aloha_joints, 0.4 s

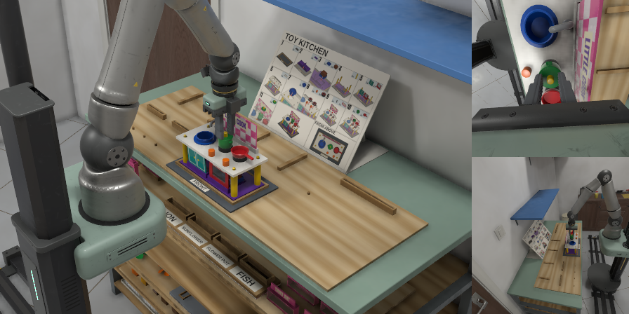R joints 7 16 17 128 -8 36 105, 416 57 162, 0 0 -100, 100 1 0, 25. Torso joints 549. Base. Camera -540 -1154 1094, 53 65 -55, 77 -64 0
[0.114, 0.286, 0.293, 2.242, -0.136, 0.629, 1.840, 0.22, 0.549, 0.000, 0.000, 0.000]

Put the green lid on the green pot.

[0.149, 0.181, 0.320, 2.204, -0.080, 0.766, 1.713, 0.22, 0.549, 0.000, 0.000, 0.000]
